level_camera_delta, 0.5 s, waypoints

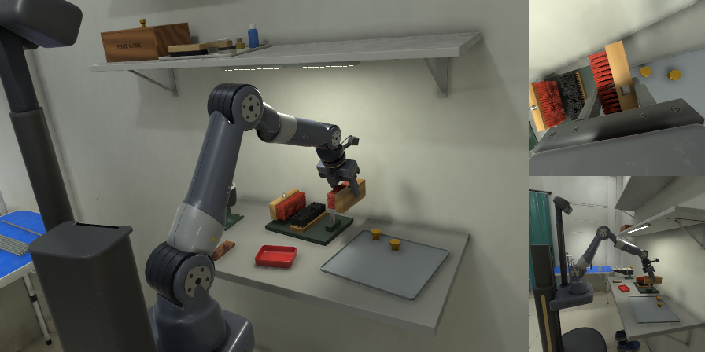R 188 540 1242, 28 90 34, 78 0 -63, 55. Base. Camera 697, -4 35 94, 99 11 0

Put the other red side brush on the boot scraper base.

R448506555500500500490 B500500500
